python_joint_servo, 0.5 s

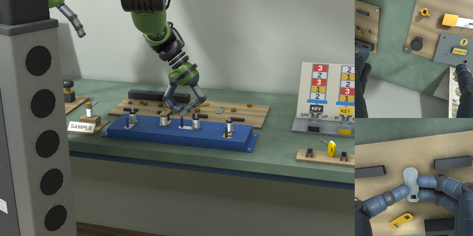R joints -37 6 60 -39 -80 -64, 410 -63 2, 0 0 -100, -39 92 0, 9, tips 0 -14 129, 12 12 130, -12 12 131. L joints 14 -30 130 -31 -110 -77, 244 297 215, 8 -12 -99, -57 81 -15, 126, tips 0 75 145, 12 -74 147, -12 -74 147. Torso joints 833. Base. Camera -737 -1037 552, 70 62 -35, 65 -76 -1
right.servo_j([-0.638, 0.103, 1.054, -0.688, -1.398, -1.121])
right.gripper.move(0.009)
right.move_thumb(0.000, -0.014, 0.129)
right.move_index(0.012, 0.012, 0.130)
right.move_middle(-0.012, 0.012, 0.131)
left.servo_j([0.240, -0.521, 2.270, -0.546, -1.915, -1.347])
left.gripper.move(0.126)
left.move_thumb(0.000, 0.075, 0.145)
left.move_index(0.012, -0.074, 0.147)
left.move_middle(-0.012, -0.074, 0.147)
torso.move(0.833)
base.move(0.000, 0.000, 0.000)

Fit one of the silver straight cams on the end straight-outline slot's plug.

right.servo_j([-0.799, -0.111, 1.444, -0.644, -1.618, -1.127])
right.gripper.move(0.000)
right.move_thumb(0.000, -0.008, 0.125)
right.move_index(0.012, 0.007, 0.128)
right.move_middle(-0.012, 0.007, 0.128)
